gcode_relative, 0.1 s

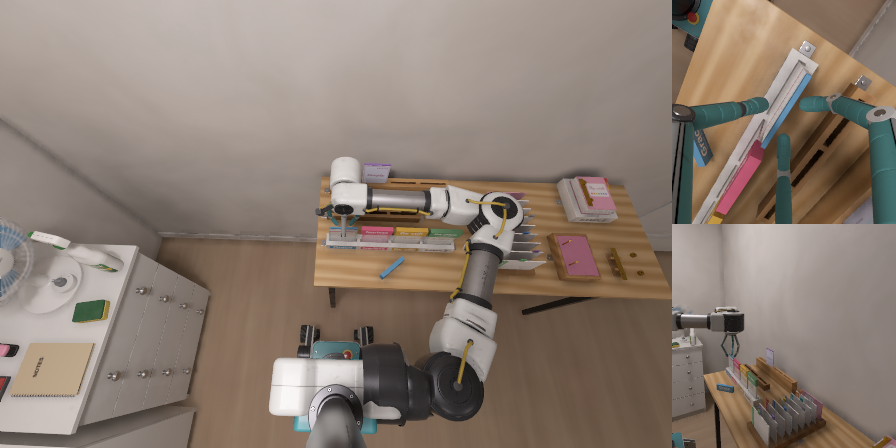R 484 -15 154, -3 0 -100, 100 0 -3, 39, tips 0 -25 199, 21 12 199, -25 14 200. Base. Camera 67 -4 1064, 42 1 -91, 3 -100 0

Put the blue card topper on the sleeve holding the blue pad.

G91 G1 X-10.2 Y-4.0 Z1.5 A0.0 B-0.1 C1.6 S38.0
